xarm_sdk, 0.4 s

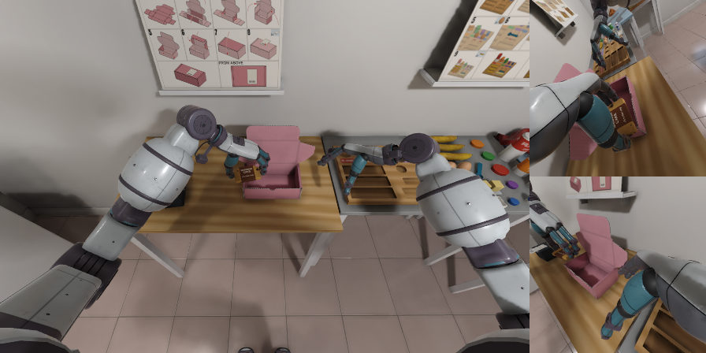R 596 -242 134, -24 52 -82, 91 42 0, 119, tips 21 -14 151, 30 127 154, 6 129 155. L 604 63 142, 4 0 -100, -20 98 -1, 88, tips 21 -5 153, 30 -113 155, 5 -114 154. Base. Head 0 52. Camera 133 0 718, 62 0 -79, 0 -100 0
right.set_servo_cartesian([595.7, -241.9, 134.5, 179.9, -35.0, 114.8])
right.set_gripper_position(850)
right.move_thumb(21.1, -14.1, 151.4)
right.move_index(30.0, 127.4, 154.3)
right.move_middle(5.8, 129.5, 154.9)
left.set_servo_cartesian([604.0, 63.1, 141.8, -179.7, 2.4, -168.2])
left.set_gripper_position(626)
left.move_thumb(21.3, -5.5, 153.2)
left.move_index(29.8, -113.1, 154.6)
left.move_middle(5.4, -113.9, 154.3)
base.move(0.0, 0.0, 0.0)
head.move(0.0, 52.0)

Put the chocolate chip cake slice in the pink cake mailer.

right.set_servo_cartesian([595.8, -242.1, 134.8, 179.7, -35.1, 114.8])
right.move_thumb(21.3, -13.5, 151.9)
right.move_index(30.0, 129.6, 154.1)
right.move_middle(5.9, 129.7, 154.9)
left.set_servo_cartesian([623.0, -20.1, 124.9, -179.7, 2.5, -175.1])
left.set_gripper_position(520)
left.move_thumb(21.7, -20.0, 153.5)
left.move_index(29.7, -104.8, 155.0)
left.move_middle(5.5, -108.8, 154.2)
base.move(0.1, 0.0, 0.0)
head.move(-0.1, 52.0)
